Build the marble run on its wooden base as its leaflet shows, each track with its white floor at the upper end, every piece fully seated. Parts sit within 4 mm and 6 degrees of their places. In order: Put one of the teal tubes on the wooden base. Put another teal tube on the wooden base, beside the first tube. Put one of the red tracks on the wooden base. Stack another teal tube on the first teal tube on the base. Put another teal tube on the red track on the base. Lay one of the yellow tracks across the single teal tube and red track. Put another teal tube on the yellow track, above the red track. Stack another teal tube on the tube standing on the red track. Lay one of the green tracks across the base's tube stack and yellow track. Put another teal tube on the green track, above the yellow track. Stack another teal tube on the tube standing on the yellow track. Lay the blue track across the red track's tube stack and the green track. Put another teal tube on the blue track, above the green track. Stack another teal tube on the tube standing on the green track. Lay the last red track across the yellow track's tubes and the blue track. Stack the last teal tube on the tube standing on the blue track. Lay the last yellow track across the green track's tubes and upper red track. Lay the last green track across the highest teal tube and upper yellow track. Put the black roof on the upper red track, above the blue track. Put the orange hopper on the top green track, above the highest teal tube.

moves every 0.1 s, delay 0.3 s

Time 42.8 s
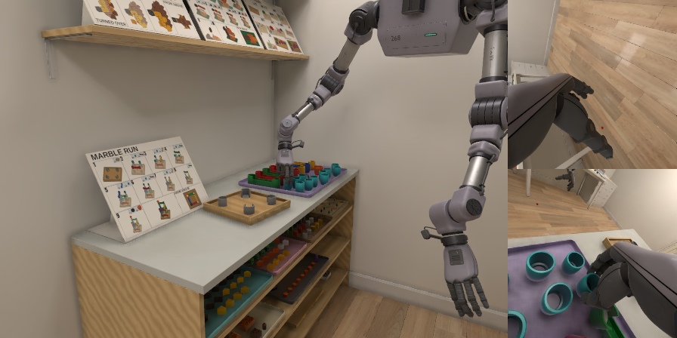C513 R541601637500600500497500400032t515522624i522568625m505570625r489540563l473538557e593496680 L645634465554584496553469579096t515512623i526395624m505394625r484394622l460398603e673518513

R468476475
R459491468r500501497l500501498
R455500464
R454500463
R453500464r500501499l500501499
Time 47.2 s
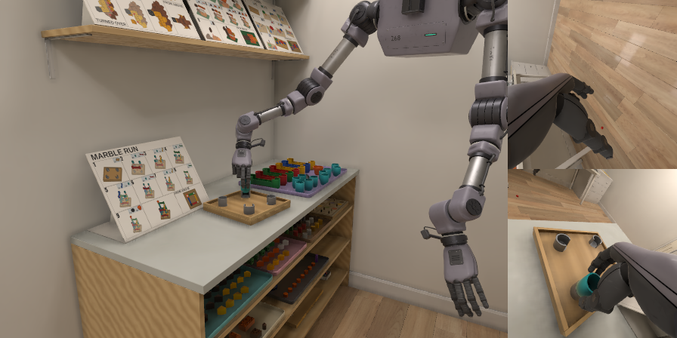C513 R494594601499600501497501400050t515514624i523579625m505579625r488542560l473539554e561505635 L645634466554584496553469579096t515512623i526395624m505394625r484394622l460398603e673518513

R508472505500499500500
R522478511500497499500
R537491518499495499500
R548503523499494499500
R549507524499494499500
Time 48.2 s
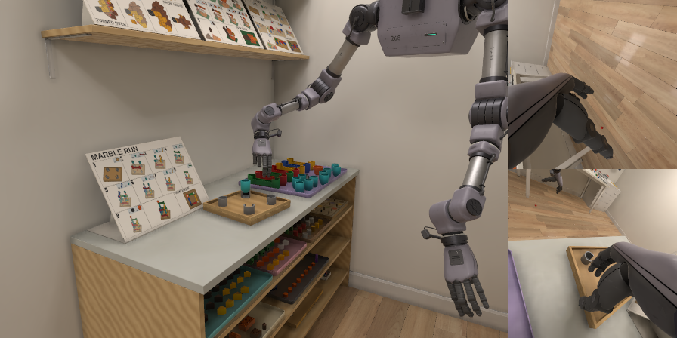C513 R516586612499600501507501400051t515514624i523580625m505579625r489540566l473538559e580504665 L645634466554584496553469579096t515512623i526395624m505394625r484394622l460398603e673518513

R548508523500494499500
R541507520500495499500
R534506517500496500500
R522504511500497500500
R515503507
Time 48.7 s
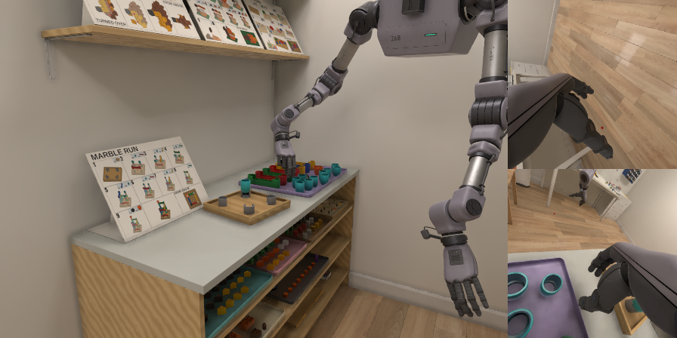C513 R541590624500600500518500402051t515514624i523580625m505579625r489540566l473538559e592496681 L645634466554584496553469579096t515512623i526395624m505394625r484394622l460398603e673518513

R506501503
hold
R500500500500499500500
hold
hold
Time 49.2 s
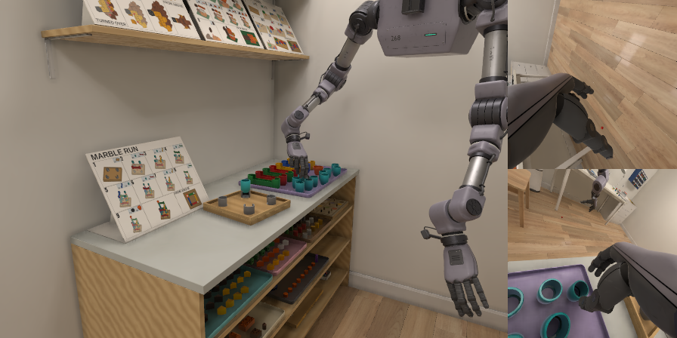C513 R553592630500600500523500403051t515514624i523580625m505579625r489540566l473538559e597492686 L645634466554584496553469579096t515512623i526395624m505394625r484394622l460398603e673518513

hold
R500512499
R501524499500501499500
R502527497
R501521499500500500500t500502500i500498500m500499500
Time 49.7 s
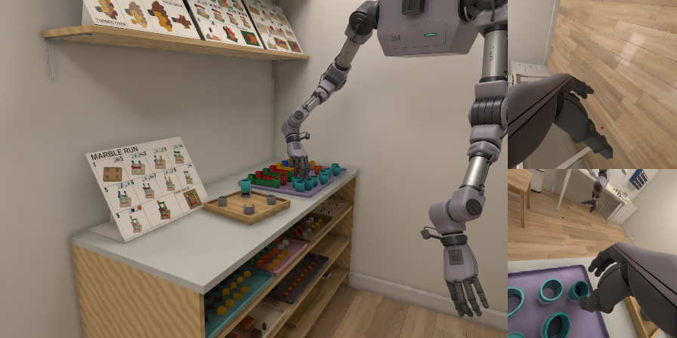C513 R552593630500600500523500403051t515514624i523580625m505579625r489540566l473538559e598494684 L645634466554584496553469579096t515512623i526395624m505394625r484394622l460398603e673518513

R500515500t500505500i500495500m500495500
R500510500t500505500
R500505500t500505500i500495500m500495500
Rt500504500i500495500m500495500
Rt500504500i500495500m500495500
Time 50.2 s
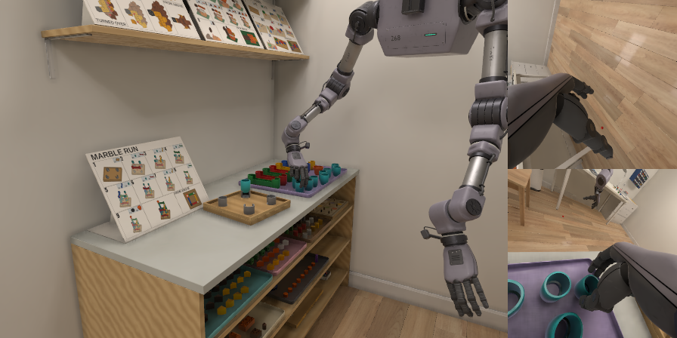C513 R553603629500600500523500403045t515517624i523576625m505576625r489540566l473538559e599501677 L645634466554584496554469579096t515512623i526395624m505394625r484394622l460398603e673518513

Rt500504500i500495500m500495500
Rt500499500i500495500m500501500
Rt500505499i500498499m500498499
R500499500t501513497i500496498m500495498r500500498l500500498
R500493500t501517496i500495498m500493498r500500497
R500485500t501515497l500500497
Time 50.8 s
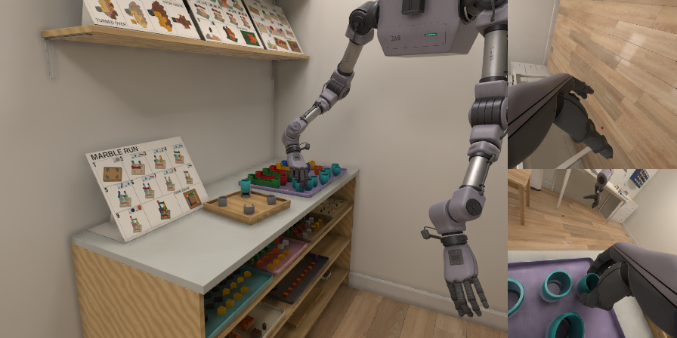C513 R553604629500600500523500403036t515520625i523570626m505571625r489540566l473538559e599502676 L645634466554584496553469579096t515512623i526395624m505394625r484394622l460398603e673518513

R499473501i499493499r500500497
R498464499t501513498m500493498r500500497l500500498
R493460491l500500498
R486462479499499500500t501515497i499492499m500492498r500500497l500500498
R477476465499498500500t501517496i499491498m500491497l500501498
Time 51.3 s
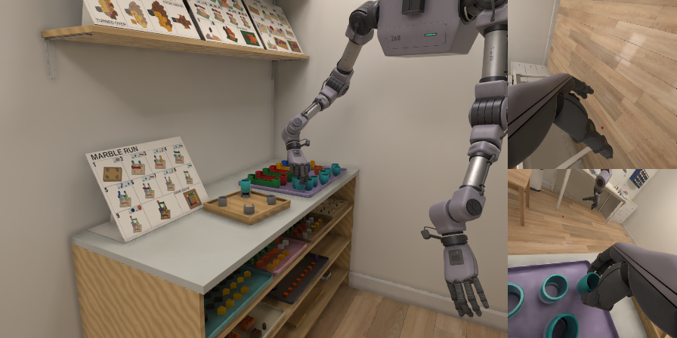C513 R553598629500600500523500403033t515523624i523570625m505571625r489540563l473538556e599497681 L645634465554584496553469579096t515512623i526395624m505394625r484394622l460398603e673518513

R470491456t501518495r500501497l500501498
R468500451500498499500l500501498
R468500451500497500500t502519495m500491497r500501498l500501498
R466500450500497500500r500501499
R467500451500498500500
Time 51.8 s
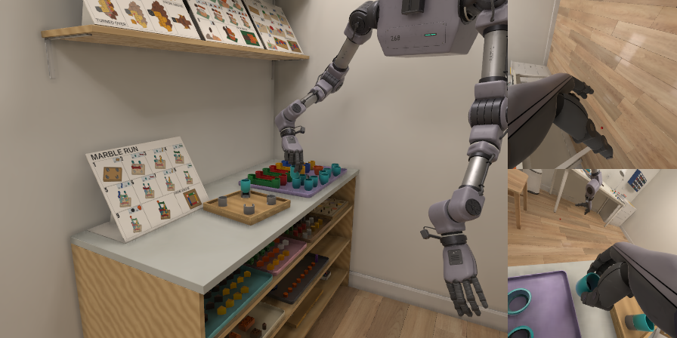C513 R543584615500600499525499403033t515522624i522569625m505570625r488541558l473539553e592500676 L645634465554584496554469579096t515512623i526395624m505394625r484394622l460398603e673518513

R468500451500498500500
R468500453501498501500
R472500458500498501500
R479500468500498500500
R487500481
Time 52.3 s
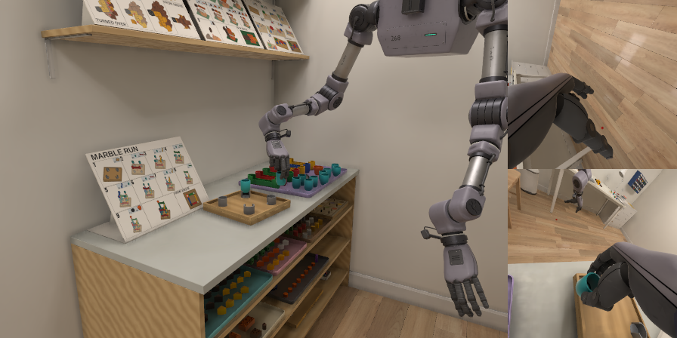C513 R528584592501600499529499404033t515523624i522569625m505570625r488542556l472540551e585513651 L645634466554584496554470579096t515512623i526395624m505394625r484394622l460398603e673518513

R492500489
hold
R499500499500500501500
hold
hold
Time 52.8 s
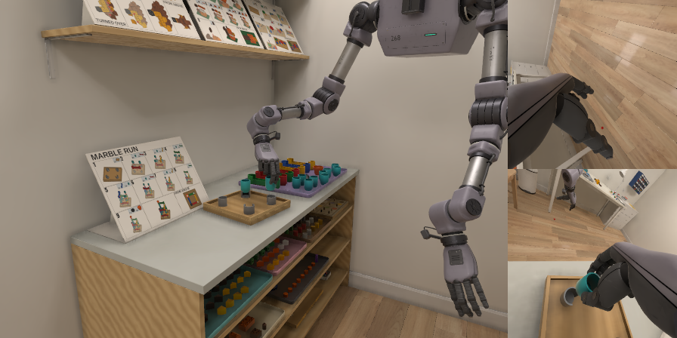C513 R518584578501600500531499405033t515523624i522569625m505570625r488542556l472540551e577514632 L645634465554584496554469579096t515512623i526395624m505394625r484394622l460398603e673518513

hold
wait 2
R502505505
R503509510
R503512511
R502511507500500501500
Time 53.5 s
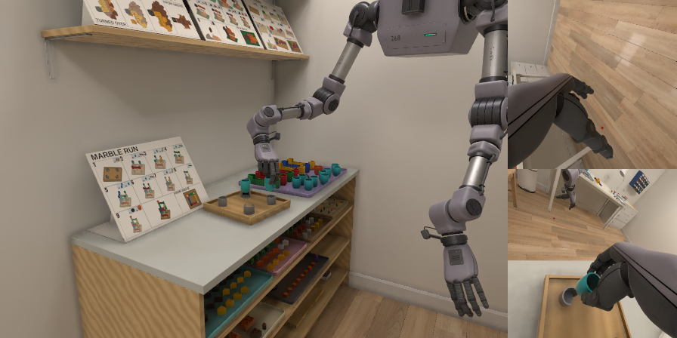C513 R517585578500600500531500405033t515523624i522569625m505570625r488542556l472540551e577514632 L645634465554584496553469579096t515512623i526395624m505394625r484394622l460398603e673518513

R501511502
R501511500
R500510500
R500508500
R500506500
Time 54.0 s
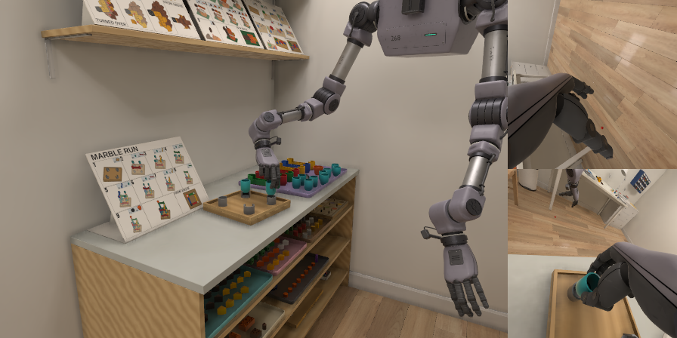C513 R519591581500600500532500405033t515523624i522569625m505570625r488542556l472540551e577514633 L645634466554584496553469579096t515512623i526395624m505394625r484394622l460398603e673518513

R500505500
hold
hold
hold
R500502500t501510498i500495499m500495499
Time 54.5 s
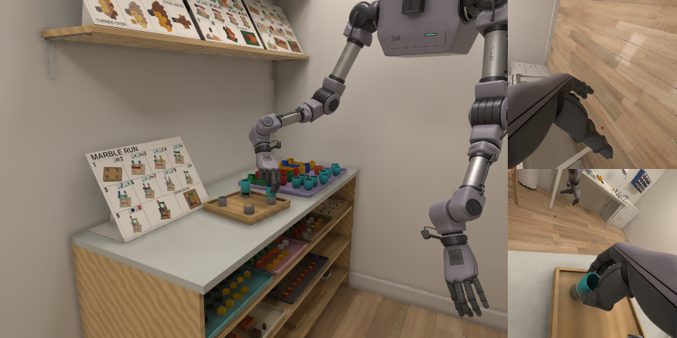C513 R519594581499600500531500405033t515523624i522569625m505570625r488542556l472540551e577514631 L645634466554584496553469579096t515512623i526395624m505394625r484394622l460398603e673518513

Rt500501500i500499500m500499500
R500502500t500499500i500501500m500501500
Ri500501500
Rt500500499i500501500m500501500
Rt500499500i500501500m500501500
Rt500496500i501506500m500505500
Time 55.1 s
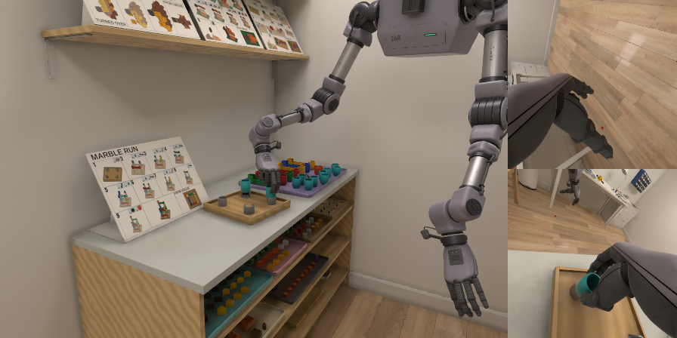C513 R518594581499600500531500405035t515521624i523570625m505571625r488542556l472540551e577514631 L645634466554584496553469579096t515512623i526395624m505394625r484394622l460398603e673518513

Rt500492500i501508500m500509500r500499505l500499504
Rt500495500m500507500l501498505
Rm500503500r500499505l501498505
R500499500r500499505l500499504
R500493500r500499504l500500503
R500486501t500503500i500498500m500498500r500499504
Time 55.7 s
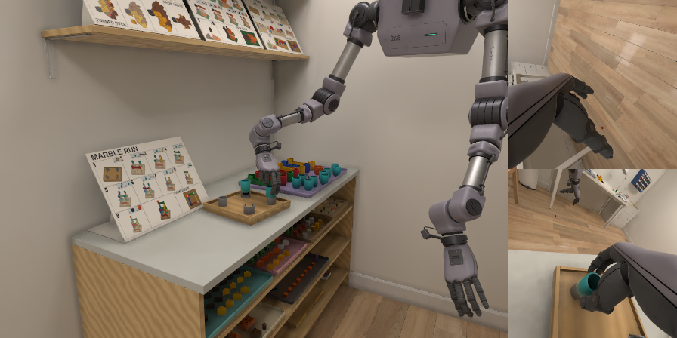C513 R519594581499600500531500405051t515514624i523579625m505580625r488541561l473538556e577514630 L645634466554584496553469579096t515512623i526395624m505394625r484394622l460398603e673518513

R500477504501501500500t500505500i500495500m500495500r500500502
R500472510500503500500t500505500
R501479526500508499500t500502500i500499500m500499500
R502491543500512499500t501509499i500496499m500497499r500500498l500500499
R503501552500514499500t500501500i500499500m500499500r500500499l500500501
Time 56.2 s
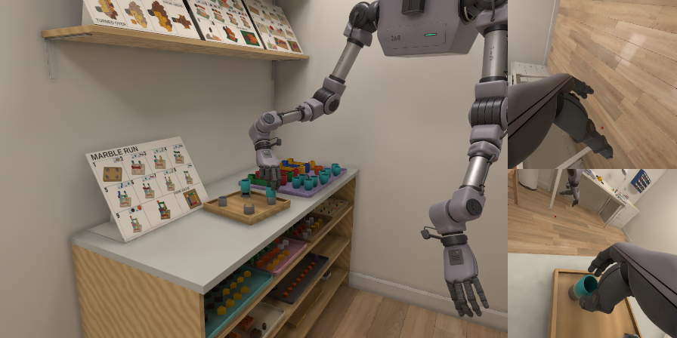C513 R519589582499600500531500405047t515516624i523577625m505578625r489540566l473538559e578514634 L645634466554584496553469579096t515512623i526395624m505394625r484394622l460398603e673518513

R503505553499515500500t500504500i500497500m500497500l500501500
R502506553499516500500t500497501i500501501m500500501r500500501l500500501
R502506554500515500500
R502506554500515500500i500501500
R502506554500515500500
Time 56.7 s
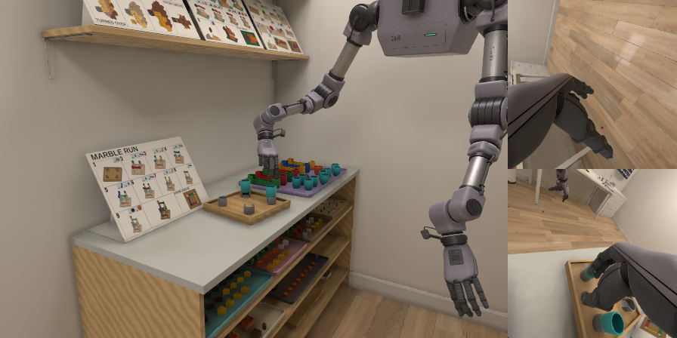C513 R520584602500600500511500401037t515522624i523573625m505574625r489540565l473538559e582508658 L645634466554584496553469579096t515512623i526395624m505394625r484394622l460398603e673518513

R503506552500515500500
R503506553500515500500
R503506554500515500500
R502506554500515500500
R502506553500515500500
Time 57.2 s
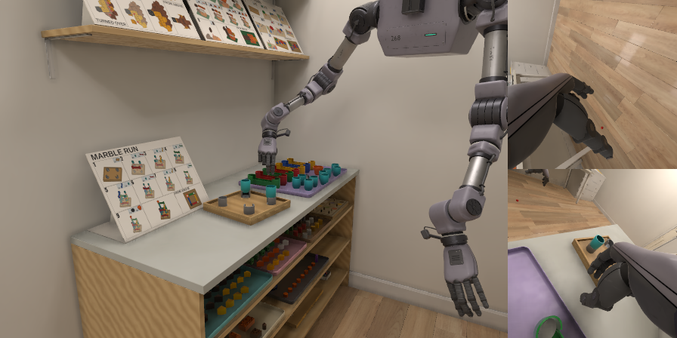C513 R521587629500600500485500401039t515520625i523574625m505574626r489540566l473538560e584494679 L645634466554584496553469579096t515512623i526395624m505394625r484394622l460398603e673518513

R502506552500515500500
R502505545500513500500
R502504536500511500500
R501503523500507500500
R501502513500504499500
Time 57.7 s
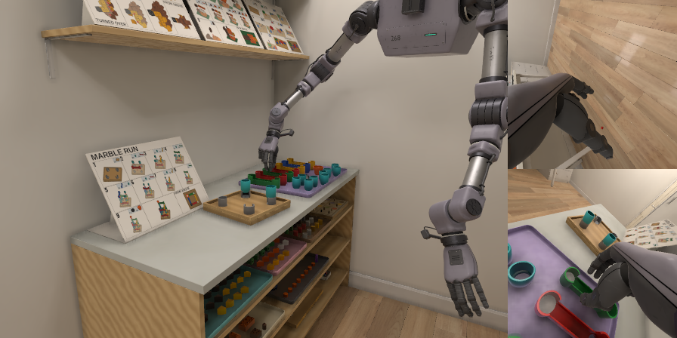C513 R522590656500600500459500409039t515520625i523574625m505574626r489540566l473538560e582481689 L645634466554584496553469579096t515512623i526395624m505394625r484394622l460398603e673518513

R501501506
hold
hold
R500500500
hold
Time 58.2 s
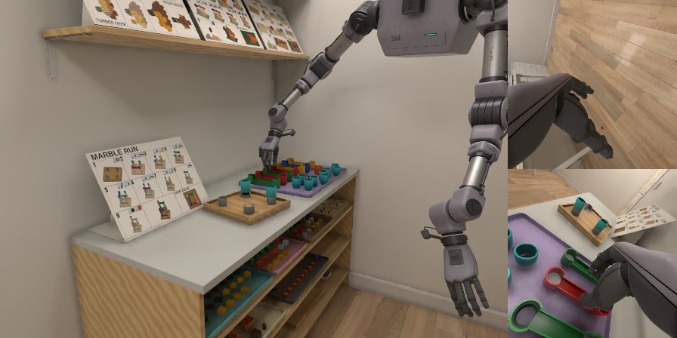C513 R522591667500600500448500414039t515520625i523574625m505574626r489540566l473538560e581479691 L645634466554584496553469579096t515512623i526395624m505394625r484394622l460398603e673518513

hold
R498516501500500501500
R497532502501501501500
R500537500
R500529499t500502500i500498500m500498500
R499519501500500500500t500506500i500495500m500494500
R500512500
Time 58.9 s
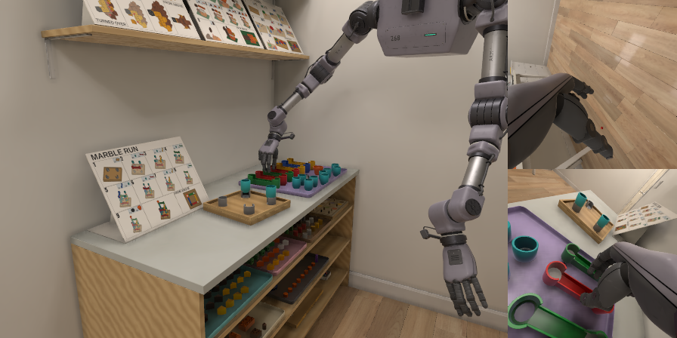C513 R522598668500600500448500415039t515520625i523574625m505574626r489540566l473538560e582486686 L645634466554584496554469579096t515512623i526395624m505394625r484394622l460398603e673518513

Rt500505500i500495500m500494500
Rt500505500i500495500m500494500
R500500500t500505500i500495500m500494500
Rt499500500i500495500m500499500
Rt500503499i500499500m500498499
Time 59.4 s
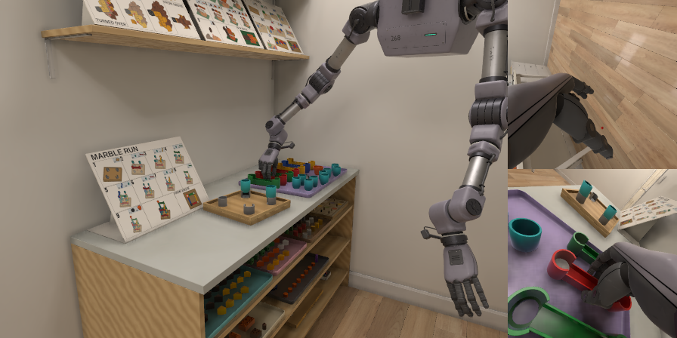C513 R522607668500600500448500415027t515526625i522568625m505567626r489540566l473538560e580495676 L645634466554584496553469579096t515512623i526395624m505394625r484394622l460398603e673518513

Rt501511497i500497499m500494498r500500499l500500499
R500499500t502519495i500494498m500491497r500500497l500500497
R500493500t502522493i499490497m500489495
R499485501r500500497
R499473502m500488496r500500497l500500498
R499463499i499489497l500500498
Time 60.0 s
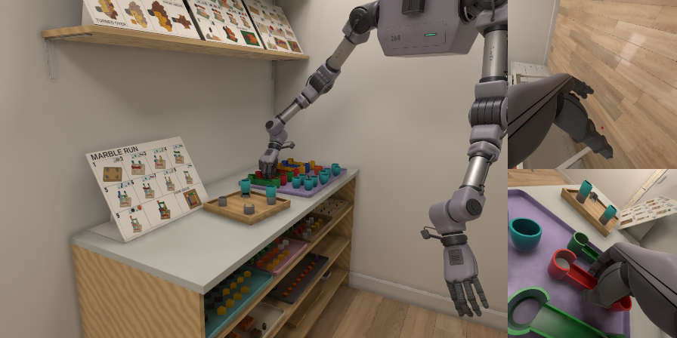C513 R522607668500600500448500415023t515528624i522565625m505565626r489540565l473538559e580495676 L645634466554584496553469579096t515512623i526395624m505394625r484394622l460398603e673518513

R496458489500500500500m500488496r500500497l500500498
R491461476500501500500r500501497l500500498
R486474459
R482488448499502500500i499490497r500501497l500501498
R480496443499503500500
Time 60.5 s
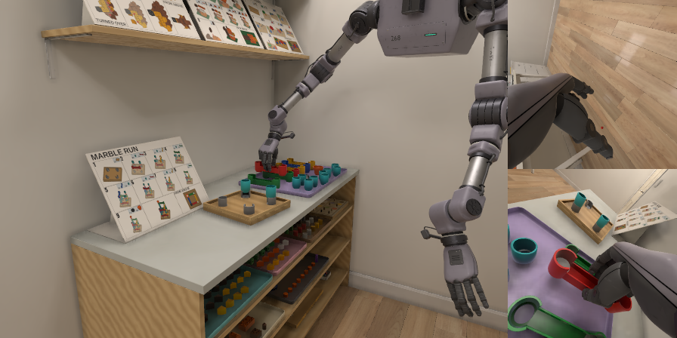C513 R521592667500600501448501415022t515528624i522565625m505565626r489540560l473538555e582481690 L645634466554584496553469579096t515512623i526395624m505394625r484394622l460398603e673518513

R479496442499503500500
R478496444500503501500r500501499l500501498
R478496443
R479496443500502501500
R479496444500502500500
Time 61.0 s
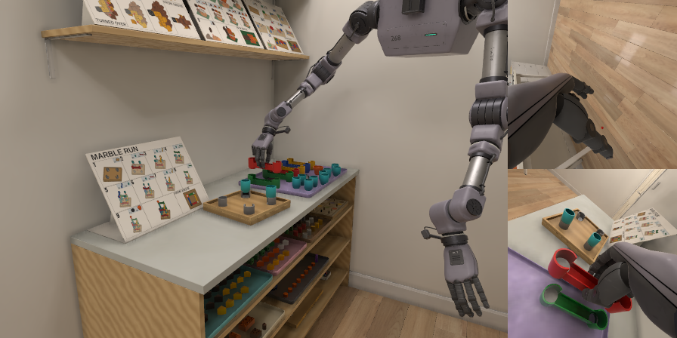C513 R512585639500600500445500417022t515528624i522565625m505565626r488541556l473539553e585491683 L645634466554584496553469579096t515512623i526395624m505394625r484394622l460398603e673518513

R479496446500503500500
R479496444
R480497443500502501500
R480499444500502501500
R479503445500503500500
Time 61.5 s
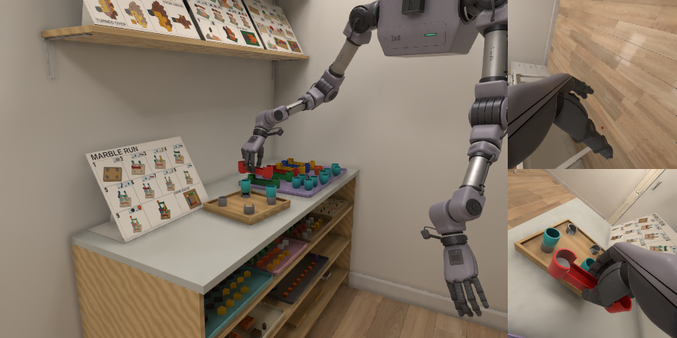C513 R502583614500600500441500419022t515528624i522565625m505565626r488542556l472539551e583505665 L645634466554584496554469579096t515512623i526395624m505394625r484394622l460398603e673518513

R479506445
R479508444500502500500
R481508447501502501500
R483507453500502501500
R486506462500502501500
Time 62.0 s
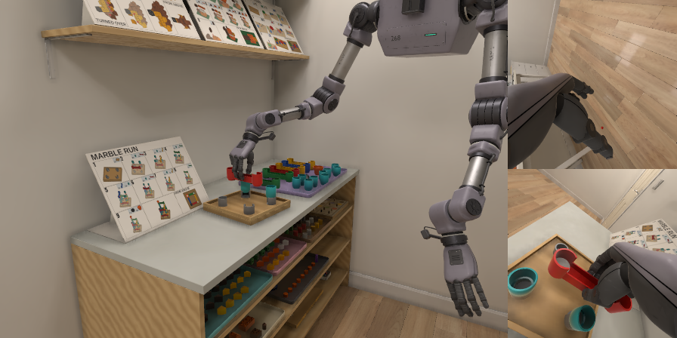C513 R491584585500600500438500421022t515528624i522565625m505565626r488542556l472539551e577514634 L645634466554584496554469579096t515512623i526395624m505394625r484394622l460398603e673518513

R491504477
R496502488
R498501496
hold
hold
